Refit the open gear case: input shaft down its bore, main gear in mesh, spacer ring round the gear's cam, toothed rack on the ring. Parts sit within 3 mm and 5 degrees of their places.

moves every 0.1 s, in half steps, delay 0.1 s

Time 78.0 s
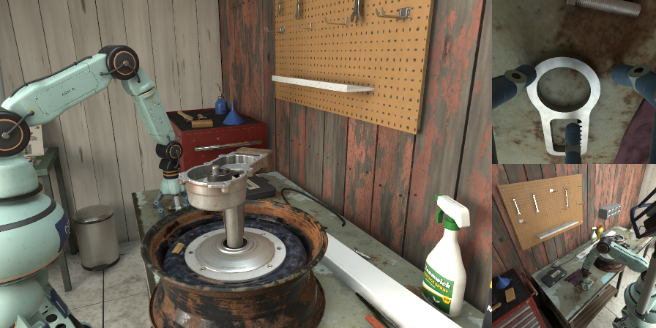C517 R430652570500600500600500492084t500448647i542525647m457523647e405510542

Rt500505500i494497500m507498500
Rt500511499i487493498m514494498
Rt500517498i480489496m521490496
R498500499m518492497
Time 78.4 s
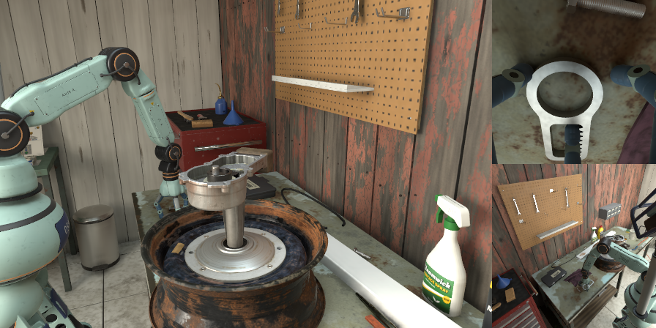C517 R430652569501600500600499492076t500449647i536521646m461520646e405510542

R496494500i492495499m512495499
R493492501500502500500t500511499i496497500m508497500
R493494501t500509499i498498500m505498499
R497502501t500507499i500498500m504499499
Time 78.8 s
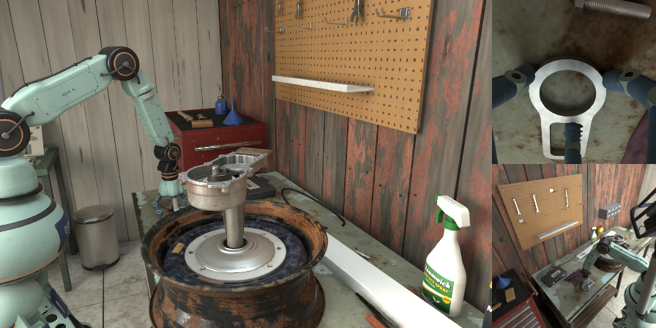C517 R429651569500600500600500490071t500450647i533520646m463519647e404509542

R502510501t500506500i501498500m503500500
R502508501t500504500i501498500m502500500
Ri502499500m501501500
Rt500503500m500502501
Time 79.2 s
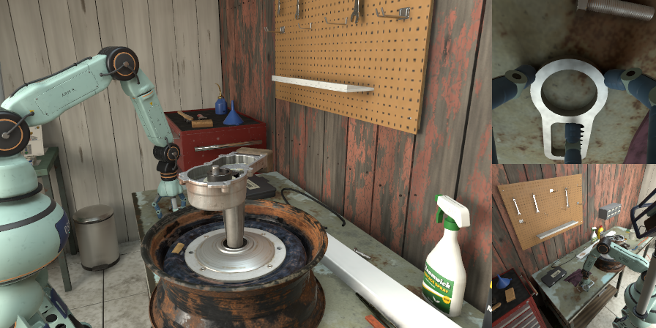C517 R428652569500600500600500490072t500451647i536521646m463520646e404510542

Ri502500501
Rt500502500
R500504500t500501500i500500501m500501500
R500502500t500499500i501501500m499500500
R499500502502502501500t500497500i503502500m497501500
R497498501502504501500t500495500i505503500m496502500
R495496502500506500500t500494500i509505500m491506500
